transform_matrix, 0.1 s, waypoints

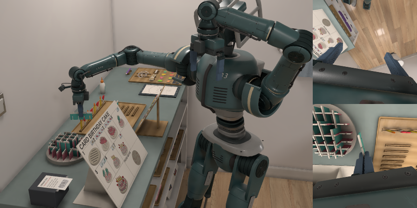R 436 -553 149, -1 0 -100, -58 -81 0, 2. L 314 161 540, 0 0 -100, 0 100 0, 110. Base. Camera 1218 1054 1001, -56 -72 -42, -79 62 -1
right matrix: 0.811 -0.584 -0.006 0.436 -0.584 -0.812 0.005 -0.553 -0.008 0.000 -1.000 0.149; gripper: 0.002
left matrix: -1.000 -0.001 0.001 0.314 -0.001 1.000 -0.001 0.161 -0.001 -0.001 -1.000 0.540; gripper: 0.110
base: 0.000 0.000 0.000

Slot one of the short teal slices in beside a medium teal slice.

right matrix: 0.711 -0.703 -0.002 0.491 -0.703 -0.711 0.001 -0.530 -0.002 0.000 -1.000 0.143; gripper: 0.000
